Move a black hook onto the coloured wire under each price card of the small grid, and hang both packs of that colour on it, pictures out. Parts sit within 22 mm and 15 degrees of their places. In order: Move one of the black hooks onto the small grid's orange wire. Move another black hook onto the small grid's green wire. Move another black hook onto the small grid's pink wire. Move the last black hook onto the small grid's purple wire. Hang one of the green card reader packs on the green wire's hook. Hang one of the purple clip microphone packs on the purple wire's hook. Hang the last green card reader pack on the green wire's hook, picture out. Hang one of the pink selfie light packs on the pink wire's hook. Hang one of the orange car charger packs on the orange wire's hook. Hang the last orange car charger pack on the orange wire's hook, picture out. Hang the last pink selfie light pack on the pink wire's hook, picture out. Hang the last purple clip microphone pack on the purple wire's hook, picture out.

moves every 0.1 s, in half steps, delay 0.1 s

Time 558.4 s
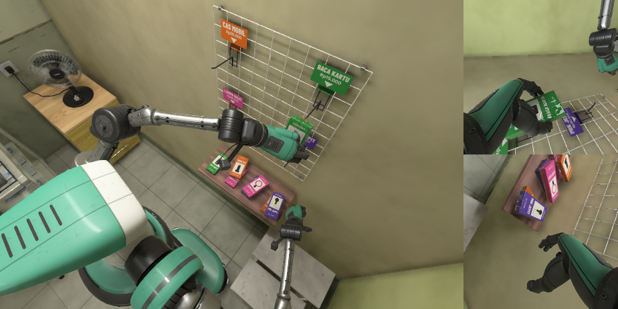C559 R579746320572569501466534588077t515501624i523593626m506593626r490540566l479539559e526697221 L543633343548566558422502562059t515489624i524415626m506416626r490457556l478458551e424621352

R440542535492454541500e491572557
R432530541500448541500e489562558
R427520541507448537500e487554556
R431508539514450532500e485544549
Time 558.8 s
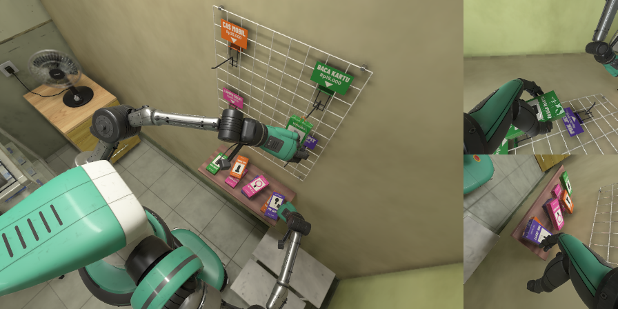C559 R567756327547587514433525570077t515501624i523593626m506593626r490540566l479539559e525712233 L543633343548566558422502562059t515489624i524415626m506416626r490457556l478458551e424621352

R442502533517458526500e486536542
R454498526516466521500e490528534
R467498518512476514500e492518523
R481496509506486508500e495510514
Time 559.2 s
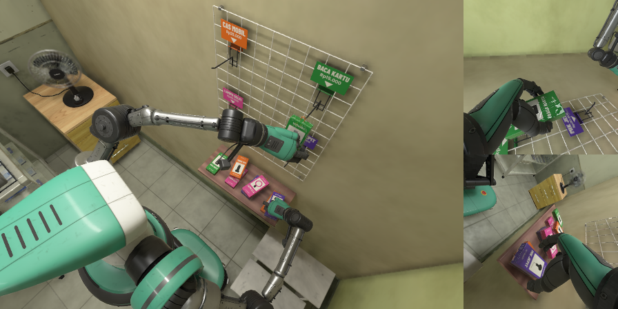C559 R553758335522591534412504547077t515501624i523593626m506593626r490540566l479539559e522720241 L543633344548566558422502562059t515489624i524415626m506416626r490457556l478458551e424621352

R490498505e497504506
hold
R500500500
hold
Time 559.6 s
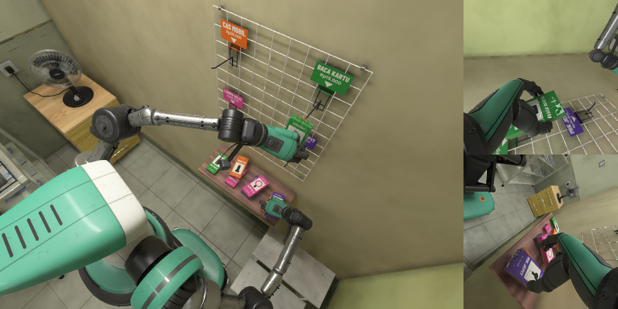C559 R551757336517591538409499542077t515501624i523593626m506593626r490540566l479539559e521721243 L543633343548566558422502562059t515489624i524415626m506416626r490457556l478458551e424621352

R501502501
R503508506 L503500503497500503500
R506518508501502499500 L507504507493500505500e517518508
R510532515 L510508512e520522513
R514544521 L512512517e515520514
